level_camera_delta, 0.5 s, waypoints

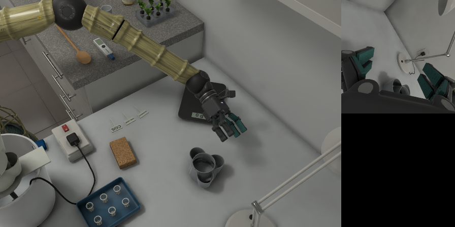R 214 900 627, 52 30 -80, -51 -64 -58, 112. Camera 1023, 0 78 63, 100 0 0

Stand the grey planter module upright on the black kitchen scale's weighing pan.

R405494500546536466500
